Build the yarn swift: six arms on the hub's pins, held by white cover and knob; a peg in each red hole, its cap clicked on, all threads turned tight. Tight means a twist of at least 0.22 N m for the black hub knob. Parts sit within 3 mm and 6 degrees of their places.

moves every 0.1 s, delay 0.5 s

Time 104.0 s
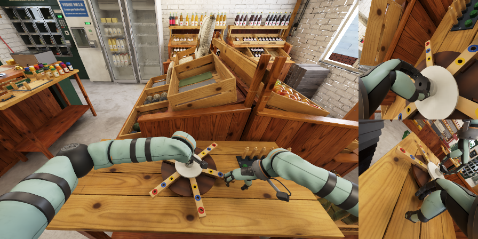C537 R558631315500600500405500531042t513512605i517567606m504567605e629583256 L513619337498600501438500421031t512483604i518440605m504439605e426576303 E501532

L497499499499559499500
L498499499500557499500
L498499499500551500500
L498499499500543500500
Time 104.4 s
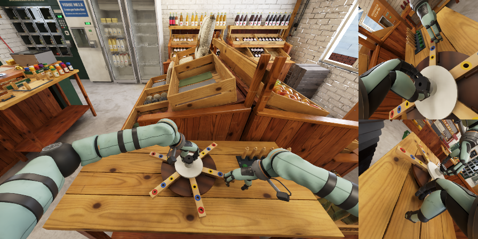C537 R558631315500600500405500531042t513512605i517567606m504567605e628583256 L513619337499600502400499496031t512483604i518440605m504439605e425575303 E501532

L498499499500534500500
L498499499501524500500t504473492
L498499499501513501500
hold
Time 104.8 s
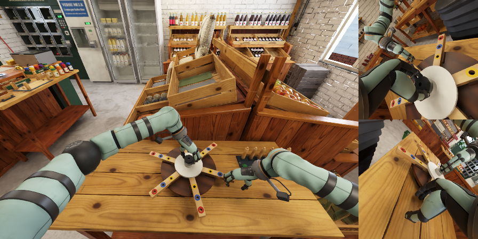C537 R558631315500600500405500531042t513512605i517567606m504567605e628583256 L512619337502600501430501572031t512483604i518440605m504439605e444573306 E501532

hold
L498499499500499500500t502479495i499514497m500508498
L498499499500497500500t501493499i500505499m500503499
L498499498500490500500t500501500i500499500m500499500
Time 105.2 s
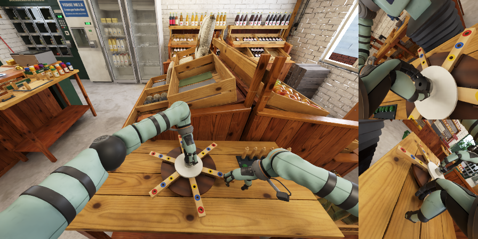C537 R557631315500600500405500531042t513512605i517567606m504567605e628583256 L512619337502600500461501592031t512483604i518440605m504439605e457570306 E501532

L499499498500480500500t500501500i500499500m500499500
L499499499500464500500t501501500i500498500m500498500
L499499499500449500500t501502500i500498500m500498500
L499499498501443499500t501505500i500494500m500494500
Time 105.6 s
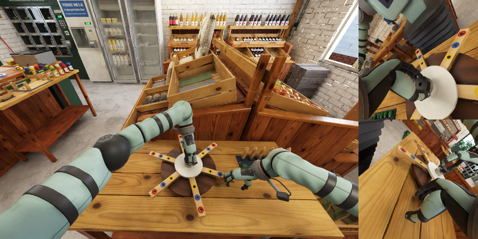C537 R557631315500600500405500531042t513512605i517567606m504567605e628583256 L512619337502600500461500592032t513484605i518440606m504439605e457570306 E501532

L500498498501442499500t501504500i499494500m500495500
L501498499500442499500t500502500i499495499m500497500
L501498499500442499500i499499500
L501498498500442498500t500499500
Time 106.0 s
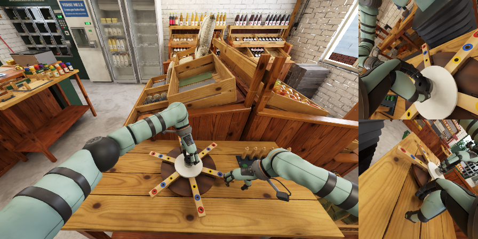C537 R557631315500600500405500531042t513512605i517567606m504567605e628583255 L512619337500600501428499569036t512486605i518438606m504437605e440575305 E501532

L501498499501443498500i500501500
L501498500501443499500
L501497500500442499500
L500497501500442500500
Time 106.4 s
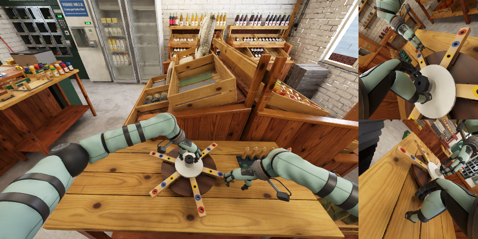C537 R558631315500600500405500531042t513512605i517567606m504567605e629583256 L512620337498600501402498478045t513490605i518432605m504432605e424573303 E501532

L500498501501442501500
L499498500501442501500
L499498500501444501500
L499498499500457501500
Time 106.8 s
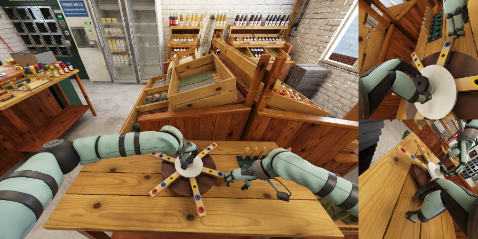C537 R558631315500600500405500531042t513512605i517567606m504567605e629583256 L513619337499600500454499411044t513489605i518433605m504432605e429572305 E501532

L500498497500470501500e531473502
L500499496499476501500e537436501
L498498499499477501500e544421493
L497495502500479500500e543441486
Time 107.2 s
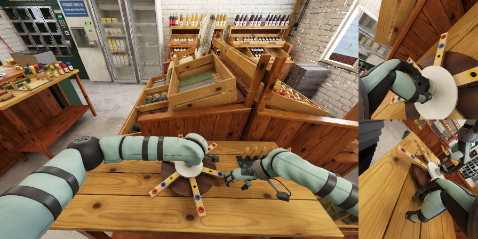C537 R558631315500600500405500531042t513512605i517567606m504567605e628583256 L513619338499600499537500407044t513489605i518433605m504432605e447570307 E501532

L498495501501487500500e528470488
L498496500500495500500
L498498500
hold
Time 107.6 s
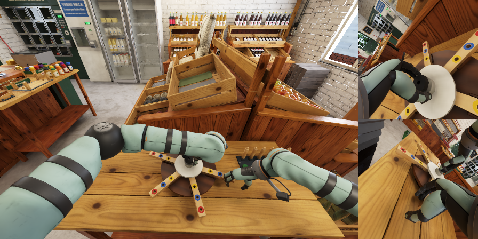C537 R558631315500600500405500531042t513512605i517567606m504567605e628583255 L513620337498600498571500429044t513489605i518433605m504432605e463547306 E501532

Lt500498500i500502500m500502500
Lt500495500i500505500m500505500
L500499498501501500500
Lt500495500i500505500m500505500
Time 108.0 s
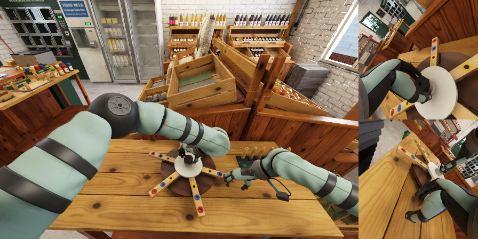C537 R557631315500600500405500531042t513512605i517567606m504567605e628583256 L512619338499600498579500439044t513489605i518433605m504432605e470539303 E501532

L498499499500502500500t500496500i500505500m500505500
L498498499500508500500t500501500i500502500m500505500
L499498499500516499500t500493498i500504499m500502499
L499499499500532500500t500481496i500510498m500504498
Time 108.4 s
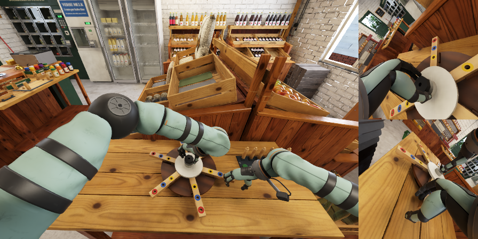C537 R557631315500600500405500531042t513512605i517567606m504567605e628583256 L513619338499600499578500438037t513486605i518436605m504436605e470539303 E501532

L499499498500548500500t501476494i500513497m500506498
L499499498500556500500m500506498
L498499498500558499500t500476493i499514496m500507498
L498499498500558499500t501474492i499515495m500508497
